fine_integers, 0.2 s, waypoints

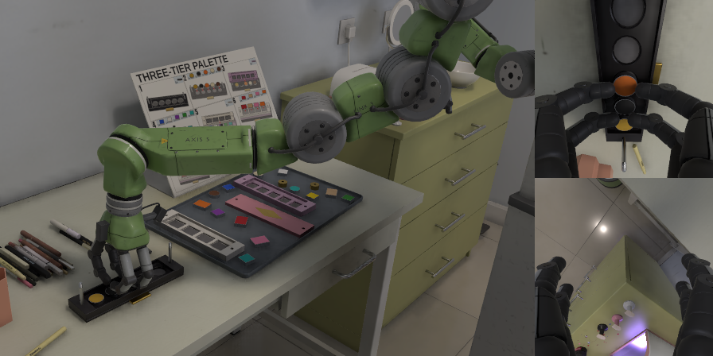R 436 -258 183, 0 0 -100, 60 80 0, 126, tips 18 -74 147, 18 74 147, -18 74 147, -18 -74 147. L 350 628 20, -2 11 -99, -99 -14 0, 19, tips 18 19 131, 18 -17 131, -18 -12 129, -18 12 129. Base. Camera -503 1012 695, 69 -57 -44, -61 -79 6
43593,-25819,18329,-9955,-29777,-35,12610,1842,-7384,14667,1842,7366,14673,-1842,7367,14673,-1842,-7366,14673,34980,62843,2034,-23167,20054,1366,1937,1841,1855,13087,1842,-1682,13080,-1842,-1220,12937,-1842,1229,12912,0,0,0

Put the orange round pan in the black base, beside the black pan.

43590,-25859,18338,-9953,-29781,-53,12610,1842,-7381,14668,1842,7362,14674,-1842,7362,14674,-1842,-7362,14674,34945,62850,1621,-23139,20037,1366,436,1842,1633,12957,1842,-1213,12872,-1842,-1198,12864,-1842,1199,12871,0,3,0
